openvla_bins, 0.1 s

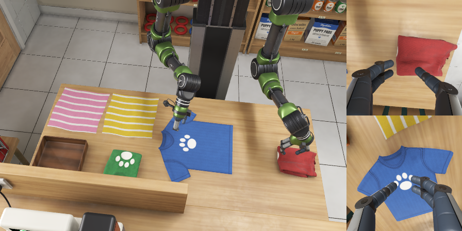R 28 41 1448, -4 55 83, 40 -76 52, 29, tips 0 -24 146, 12 22 147, -12 22 147. L 528 160 1418, -7 55 83, 99 16 -2, 44, tips 0 31 146, 12 -30 147, -12 -30 147. Base. Camera 1356, 4 -56 -83

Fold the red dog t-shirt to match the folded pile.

128 128 128 128 128 128 58 128 128 128 128 128 128 128 128 128 128 128 128 128 128 128 91 128 128 128 128 128 128 128 128 128 128 128 128
